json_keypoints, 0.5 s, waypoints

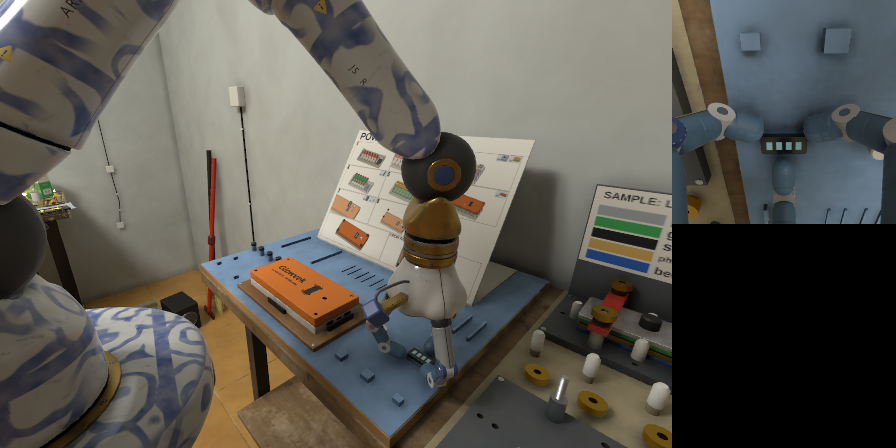R 462 -113 874, 0 0 -100, 34 94 0, 33, tips 0 -25 132, 21 12 132, -21 12 133. Base. Camera 197 -349 1184, 48 81 -33, 86 -51 -1
{"arm": {"points": [461.6, -113.1, 993.9, 453.0, -137.3, 873.7, 471.1, -87.9, 874.0], "thumb": [0.0, -24.6, 132.4], "index": [20.9, 12.0, 132.5], "middle": [-21.0, 11.9, 132.8]}, "base": [0.0, 0.0, 0.000]}

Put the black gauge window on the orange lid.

{"arm": {"points": [461.7, -113.1, 993.5, 455.4, -131.1, 873.4, 468.9, -94.2, 873.6], "thumb": [0.0, -17.5, 132.4], "index": [14.7, 7.8, 132.6], "middle": [-14.1, 7.8, 132.9]}, "base": [0.0, 0.2, 0.000]}
